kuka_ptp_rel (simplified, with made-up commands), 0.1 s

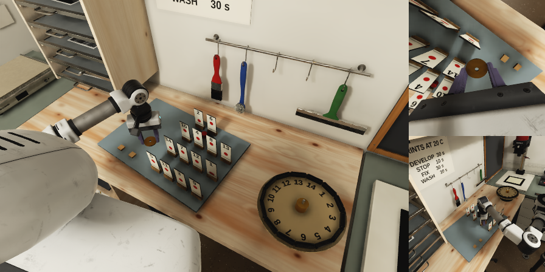R joints -80 99 78 113 78 97 118, 647 170 137, 1 1 -100, -45 89 1, 46. Torso joints 646. Base. Camera 119 -261 844, 63 25 -74, 31 -95 -5

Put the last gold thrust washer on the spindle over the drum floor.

PTP_REL {A1 2.44, A2 0.82, A3 -0.52, A4 1.92, A5 -1.17, A6 -0.42, A7 -4.51}
GRIP(35.5)
